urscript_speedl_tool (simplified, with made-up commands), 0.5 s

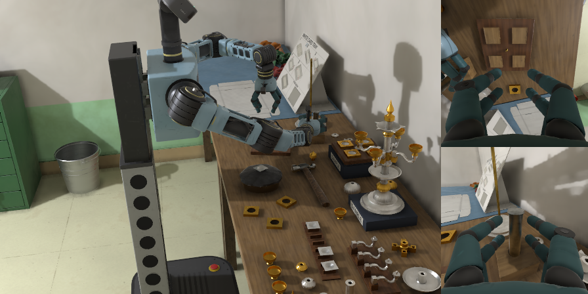R 324 878 1947, 39 11 92, 92 -3 -39, 38, tips 19 -26 131, 19 28 131, -19 26 131, -19 -25 131. L 131 807 1940, 1 100 10, -98 -1 20, 40, tips 18 28 131, 19 -28 131, -19 -28 131, -19 28 131. Base. Camera 967, -3 45 89, 100 6 0

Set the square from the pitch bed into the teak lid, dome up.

right: speedl(in_tool([0.016, -0.001, -0.053, 0.00, 0.00, 0.00]), a=5)
right: rq_move(163)
right: set_thumb([0.000, 0.002, 0.000])
right: set_index([0.000, -0.007, 0.000])
right: set_middle([0.000, -0.003, 0.000])
right: set_ring([0.000, 0.003, 0.000])
left: speedl(in_tool([0.000, 0.000, 0.000, 0.00, 0.00, 0.00]), a=5)
left: rq_move(164)
left: set_thumb([0.000, 0.000, 0.000])
left: set_index([0.000, 0.000, 0.000])
left: set_middle([0.000, 0.000, 0.000])
left: set_ring([0.000, 0.000, 0.000])
set_base([0.000, 0.000, 0.000])
